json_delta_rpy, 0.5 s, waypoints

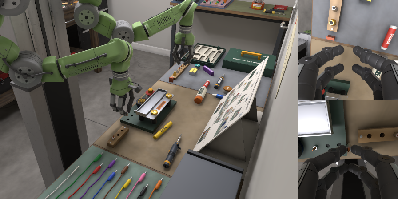R 289 13 937, 0 0 -100, -2 -100 0, 5, tips 18 -9 147, 18 12 147, -18 7 146, -18 -7 146. L 361 438 995, 0 0 -100, 97 23 0, 14, tips 18 15 147, 18 -15 147, -18 -15 147, -18 15 147. Base. Camera 791 -670 1551, -41 72 -56, 87 49 1

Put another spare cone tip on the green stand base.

{"right": {"position": {"x": -10.2, "y": 42.5, "z": -16.0}, "rotation": {"roll": 0.1, "pitch": 0.2, "yaw": 34.1}, "grip": 0.00, "thumb": {"thumb_x": 0.0, "thumb_y": 4.3, "thumb_z": -2.1}, "index": {"index_x": 0.0, "index_y": -6.7, "index_z": -2.6}, "middle": {"middle_x": 0.0, "middle_y": -2.6, "middle_z": -1.2}, "ring": {"ring_x": 0.0, "ring_y": 2.5, "ring_z": -1.1}}, "left": {"position": {"x": -0.9, "y": 0.4, "z": 0.5}, "grip": 0.12, "thumb": {"thumb_x": 0.0, "thumb_y": -0.3, "thumb_z": 0.0}, "index": {"index_x": 0.0, "index_y": -0.6, "index_z": 0.1}, "middle": {"middle_x": 0.0, "middle_y": -0.1, "middle_z": 0.0}, "ring": {"ring_x": 0.0, "ring_y": 0.1, "ring_z": 0.0}}, "base": {"forward": -0.1, "left": 0.7, "turn_left": 0.0}}
